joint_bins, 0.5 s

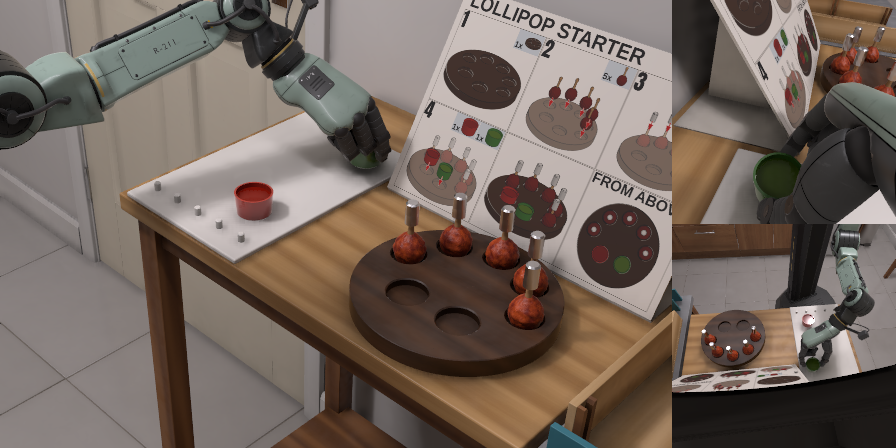R joints 31 30 73 -35 -74 94, 640 -456 886, 43 -19 -88, -41 -91 0, 29, tips 20 22 149, 20 88 150, 8 52 85, -14 49 75. Torso joints 660. Camera -548 -942 1602, 76 34 -56, 42 -91 2

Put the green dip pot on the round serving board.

149 130 161 132 96 109 30 128 128 128 128 128 128 128 128 124 128 129 124 128
